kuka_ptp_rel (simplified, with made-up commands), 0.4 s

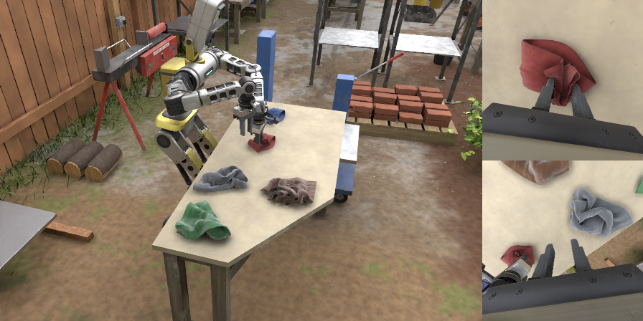R joints 116 67 -101 99 -78 101 -119, 420 -354 980, 0 0 -100, -48 -88 0, 30. L joints 88 -22 -102 52 91 -94 68, 420 -121 807, -1 24 -97, -9 -97 -24, 30. Torso joints 320. Base. Camera 831 -1738 1803, -25 79 -56, 95 30 1

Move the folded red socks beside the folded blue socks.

L: PTP_REL {A1 2.53, A2 6.35, A3 5.21, A4 8.91, A5 0.77, A6 2.96, A7 2.44}
